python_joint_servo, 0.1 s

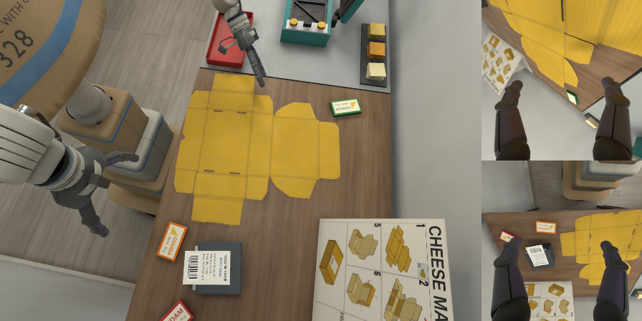R joints 118 39 -101 124 -84 21 85, 323 -251 270, 0 0 -100, 0 100 0, 126, tips 0 -74 146, 0 74 147. L joints 78 48 -117 95 -3 -11 53, 514 205 99, 57 -50 -65, -9 75 -66, 126, tips 0 75 146, 0 -74 147. Torso joints 563. Base. Camera 584 -284 724, -10 32 -94, 97 25 -2
right.servo_j([2.053, 0.681, -1.757, 2.172, -1.459, 0.364, 1.477])
right.gripper.move(0.126)
right.move_thumb(0.000, -0.074, 0.146)
right.move_index(0.000, 0.074, 0.147)
left.servo_j([1.357, 0.835, -2.046, 1.660, -0.054, -0.193, 0.932])
left.gripper.move(0.126)
left.move_thumb(0.000, 0.075, 0.146)
left.move_index(0.000, -0.074, 0.147)
torso.move(0.563)
base.move(0.000, 0.000, 0.000)

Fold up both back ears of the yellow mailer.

right.servo_j([2.046, 0.685, -1.774, 2.156, -1.432, 0.339, 1.461])
right.gripper.move(0.122)
right.move_thumb(0.000, -0.067, 0.146)
right.move_index(0.000, 0.067, 0.147)
left.servo_j([1.354, 0.834, -2.047, 1.657, -0.052, -0.191, 0.931])
left.gripper.move(0.123)
left.move_thumb(0.000, 0.068, 0.146)
left.move_index(0.000, -0.067, 0.147)
